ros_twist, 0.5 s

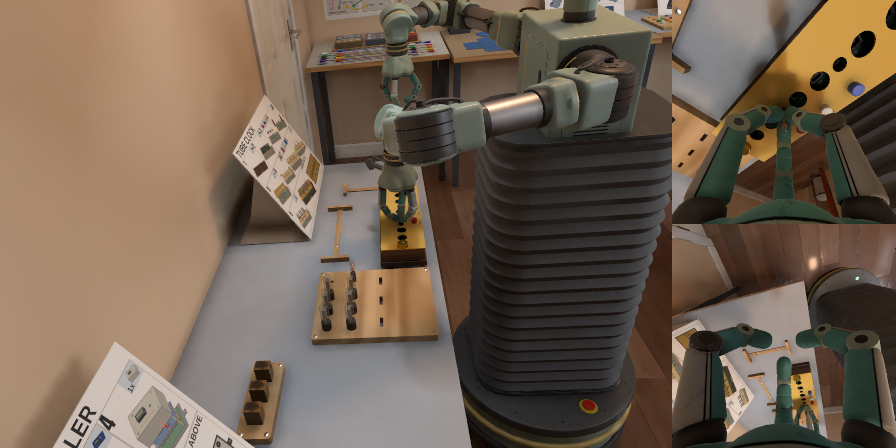R 393 -331 200, 0 0 -100, -71 71 0, 30, tips 0 -23 132, 20 11 133, -20 11 133. L 419 101 75, 0 -1 -100, -27 -96 1, 4, tips 0 9 146, 8 -4 145, -10 -6 145. Base. Camera 441 1134 732, 11 -83 -54, -99 -6 -11

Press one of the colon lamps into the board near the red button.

right_twist: {linear: {x: 0.001, y: 0.000, z: 0.000}, angular: {x: 0.00, y: 0.00, z: 0.00}}
right_gripper: {position: 0.030}
right_thumb: {thumb_x: 0.000, thumb_y: 0.000, thumb_z: 0.000}
right_index: {index_x: 0.000, index_y: 0.000, index_z: 0.000}
right_middle: {middle_x: 0.000, middle_y: 0.000, middle_z: 0.000}
left_twist: {linear: {x: 0.001, y: 0.001, z: -0.013}, angular: {x: 0.00, y: 0.00, z: 0.00}}
left_gripper: {position: 0.031}
left_thumb: {thumb_x: 0.000, thumb_y: -0.015, thumb_z: -0.016}
left_index: {index_x: -0.017, index_y: 0.008, index_z: -0.024}
left_middle: {middle_x: 0.017, middle_y: 0.009, middle_z: -0.023}
cmd_vel: {linear: {x: 0.000, y: 0.000}, angular: {z: 0.000}}
